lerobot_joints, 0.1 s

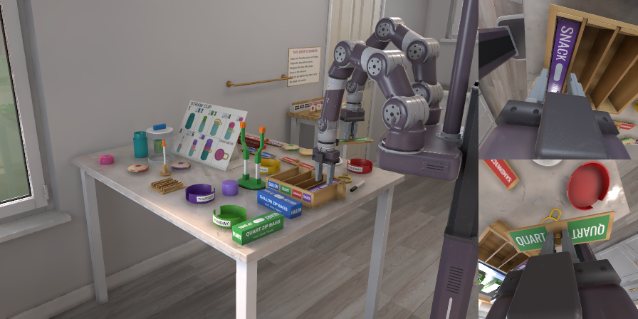R joints 21 11 40 106 1 23 21, 355 -303 1068, 1 1 -100, -70 -72 -1, 17. L joints -30 35 33 100 -1 11 106, 353 18 970, 0 1 -100, 96 -27 0, 41. Torso joints 874. Base. Camera -141 1496 1555, 49 -82 -32, -86 -51 0
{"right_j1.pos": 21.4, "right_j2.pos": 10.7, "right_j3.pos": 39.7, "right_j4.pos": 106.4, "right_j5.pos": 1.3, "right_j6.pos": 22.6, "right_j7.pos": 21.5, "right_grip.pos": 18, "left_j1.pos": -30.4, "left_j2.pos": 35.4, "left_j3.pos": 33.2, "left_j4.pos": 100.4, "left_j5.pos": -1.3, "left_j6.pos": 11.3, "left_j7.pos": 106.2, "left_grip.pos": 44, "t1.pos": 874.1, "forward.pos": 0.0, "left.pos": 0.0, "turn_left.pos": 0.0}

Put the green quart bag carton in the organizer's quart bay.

{"right_j1.pos": 21.2, "right_j2.pos": 10.7, "right_j3.pos": 39.7, "right_j4.pos": 106.5, "right_j5.pos": 1.2, "right_j6.pos": 22.7, "right_j7.pos": 21.7, "right_grip.pos": 12, "left_j1.pos": -25.5, "left_j2.pos": 32.7, "left_j3.pos": 33.4, "left_j4.pos": 102.8, "left_j5.pos": -1.3, "left_j6.pos": 11.4, "left_j7.pos": 100.8, "left_grip.pos": 44, "t1.pos": 874.1, "forward.pos": 0.0, "left.pos": 0.0, "turn_left.pos": 0.0}
